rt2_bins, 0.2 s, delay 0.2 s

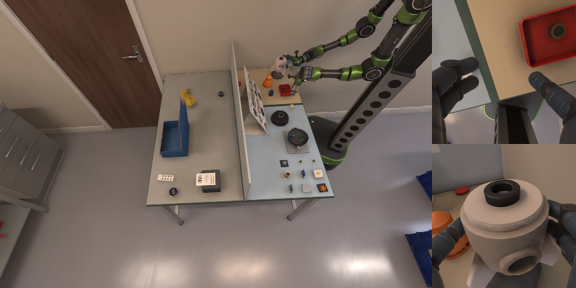R 603 -4 933, 94 23 -26, 23 -97 0, 79, tips 0 -47 145, 12 49 146, -12 50 146. L 430 236 913, 15 0 -99, 17 -98 3, 55, tips 0 37 146, 12 -35 147, -12 -36 147. Base. Camera 351 1461 2003, 29 -44 -85, -88 -47 -5

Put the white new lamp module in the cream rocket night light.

0 128 128 128 128 128 128 125 128 128 128 128 128 128 128 128 128 123 136 115 128 135 139 142 128 128 128 128 128 128 128 128 128 128 128 128
